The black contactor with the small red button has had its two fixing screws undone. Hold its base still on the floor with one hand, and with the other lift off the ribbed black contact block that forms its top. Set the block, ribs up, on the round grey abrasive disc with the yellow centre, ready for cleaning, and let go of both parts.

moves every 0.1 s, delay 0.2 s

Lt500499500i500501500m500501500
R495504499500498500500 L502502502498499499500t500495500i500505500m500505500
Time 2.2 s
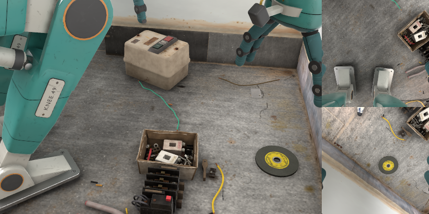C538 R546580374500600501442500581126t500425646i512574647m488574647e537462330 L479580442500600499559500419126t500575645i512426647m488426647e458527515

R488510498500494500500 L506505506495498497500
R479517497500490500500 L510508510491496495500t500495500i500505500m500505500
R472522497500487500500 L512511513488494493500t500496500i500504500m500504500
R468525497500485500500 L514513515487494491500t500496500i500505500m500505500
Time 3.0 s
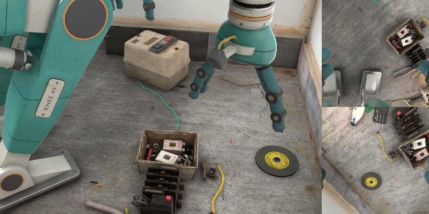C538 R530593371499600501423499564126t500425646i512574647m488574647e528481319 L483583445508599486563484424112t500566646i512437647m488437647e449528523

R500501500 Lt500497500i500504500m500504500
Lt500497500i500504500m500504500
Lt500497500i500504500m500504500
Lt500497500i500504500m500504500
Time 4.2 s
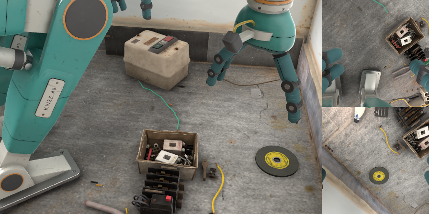C538 R536588372500600501430499571126t500425646i512574647m488574647e531474322 L483583445508599485563484424086t500554646i512451647m488451647e449528523

Lt500496500i500505500m500505500
Lt500496500i500505500m500505500
Lt500496500i500505500m500505500
Lt500496500i500505500m500505500
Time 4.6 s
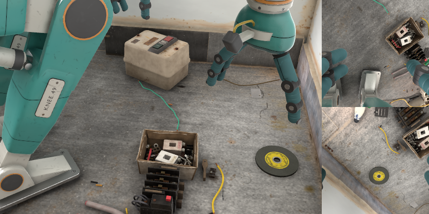C538 R536588372500600501430499571126t500425646i512574647m488574647e531474322 L483583445508599485563484424074t500549646i512457647m488457647e449528523

Lt500496500i500505500m500505500
Lt500496500i500505500m500505500
Lt500496500i500505500m500505500
Lt500495500i500505500m500505500
Lt500495500i500505500m500505500
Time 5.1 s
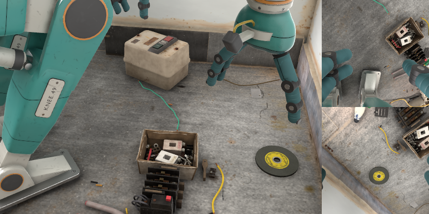C538 R536588372500600501430499571126t500425646i512574647m488574647e531474322 L483583445508599485563484424064t500544646i512463647m488463647e449528523

Lt500495500i500505500m500505500
Lt500495500i500505500m500505500
Lt500495500i500505500m500505500
Lt500495500i500505500m500505500
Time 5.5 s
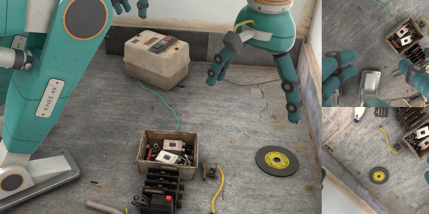C538 R536588372500600501430499571126t500425646i512574647m488574647e531474322 L483583445508599485563484424053t500538646i512468647m488468647e449528523

Lt500494500i500505500m500505500e497504498
Lt500494500i500505500m500505500e488514493
L499500499t500494500i500505500m500505500e480522487
L499500499501501499500t500494500i500505500m500505500e477524484
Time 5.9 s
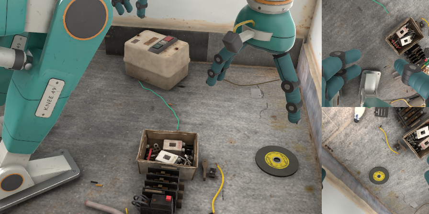C538 R536588372499600501430499571126t500425646i512574647m488574647e531474322 L483583445508599485564484425041t500532646i512474647m488474647e449529523

Lt500494500i500505500m500505500e477523482
L500500499500500500500t500494500i500505500m500505500e477523480
Lt500494500i500506500m500506500e478521479
Lt500494500i500506500m500506500e485513485
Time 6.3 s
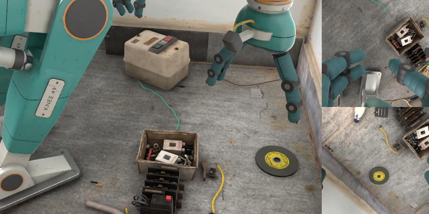C538 R536588372500600501430499571126t500425646i512574647m488574647e531474322 L483583445508599485563484424028t500525646i512480647m488480647e439539517

Lt500494500i500506500m500506500
Lt500494500i500506500m500506500
Lt500494500i500506500m500506500
Lt500494500i500506500m500506500
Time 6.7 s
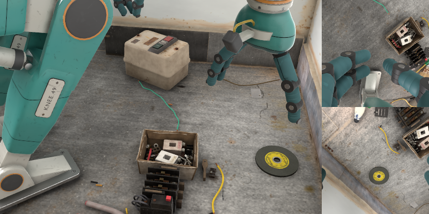C538 R536588372500600501430499571126t500425646i512574647m488574647e531474322 L483583445508599485563484424014t500518646i512487647m488487647e433545510

Lt500494500i500506500m500506500
R494504499500497500500 L502504502498499499500t500494500
R487510499500493500500 L506508504495497497500t500498499i500502499m500502499
R479517498500490500500 L510512506491496494500t500491496i500508497m500508497
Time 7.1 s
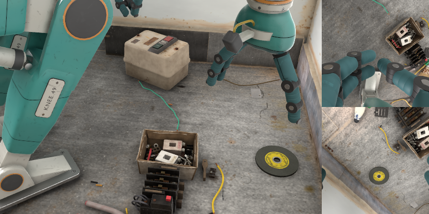C538 R536588372500600501430499571126t500425646i512574647m488574647e531474322 L483583445508599485563484424000t500510646i512493647m488493647e433545510

R473521497500487500500 L512515507489495493500t500483491i500514493m500514493
R470523496500485500500 L513517508488494492500t500476486i500519490m500519490
R470524496500485499500 L514518508487493492500t500482490i500514493m500514493
R470524496500486499500 L514518508487493492500t500491495i500507496m500507496
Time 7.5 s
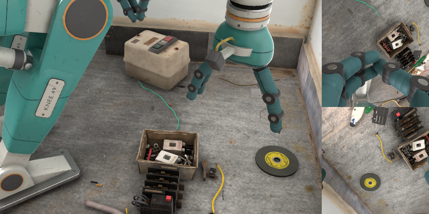C538 R527595371499600500420499560126t500425646i512574647m488574647e527483318 L487588447516595474566470431000t500505644i512498646m488498646e425545514

R469524496500486500500 L514517508487494491500t500498499i500501499m500501499
R469524496500485500500 L514517508487494491500t500502501i500498501m500498501
R470524497500486500500 L514518508488494492500t500501500i500499500m500499500
R473522497499487500500 L512516507489494493500
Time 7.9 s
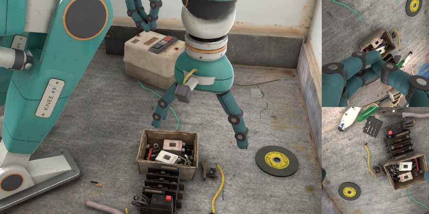C538 R514605370500600500408500540126t500425646i512574647m488574647e519496315 L494596450531586459567450445000t500504644i512498646m488498646e415546517

R477518497500489500500 L510513506490495493500
R482513498500491500500 L508511505493496495500
R487510499500494500500 L506508504495497496500
R493506499500497500500 L503504502
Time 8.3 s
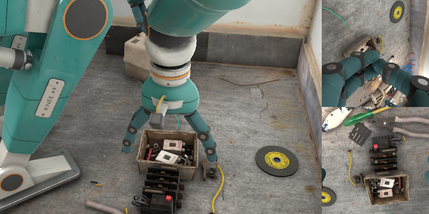C538 R502615368500600500402500521126t500425646i512574647m488574647e512506314 L500603453543574448565435461000t500505644i512497646m488497646e409546517

hold
hold
L500500500
R500500500 Li500501500m500501500
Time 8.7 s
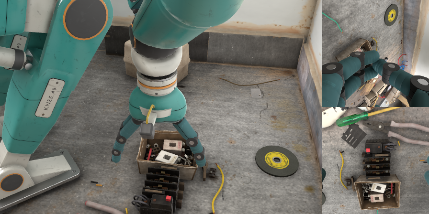C538 R498618368500600500401500515126t500425646i512574647m488574647e510508314 L502605454547570446563431466000t500505644i512497646m488497646e408546517

R500504500e502504501 L500504500e497507495
R500511500e506510503 L500512499499500500500e495518491
R500519500e508517504 L499520499e495525491
R500523500e507520504 L500523500e496526492
R501525500e505522505 L501524500e497525492
